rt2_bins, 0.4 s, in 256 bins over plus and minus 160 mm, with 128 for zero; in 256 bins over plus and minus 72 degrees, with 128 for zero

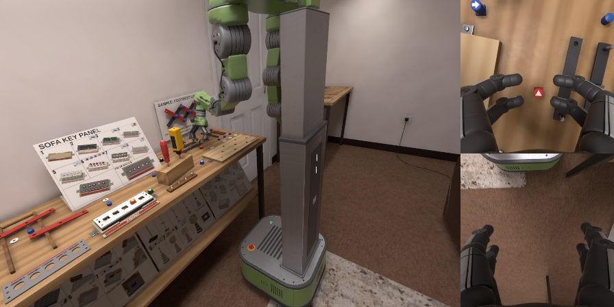R 67 -424 638, -1 0 -100, 100 -1 -1, 126, tips 18 -74 147, 18 74 147, -18 74 147, -18 -74 147. L 523 84 875, -7 37 -93, 99 17 0, 40, tips 18 28 130, 18 -28 130, -18 -28 131, -18 28 131. Base. Camera -381 857 1330, 59 -69 -43, -78 -62 -9

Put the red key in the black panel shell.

0 128 128 128 128 128 128 0 128 128 128 128 128 128 128 128 128 128 128 128 129 129 118 128 128 128 189 128 124 128 128 131 128 128 131 128 128 125 128 128 128 128
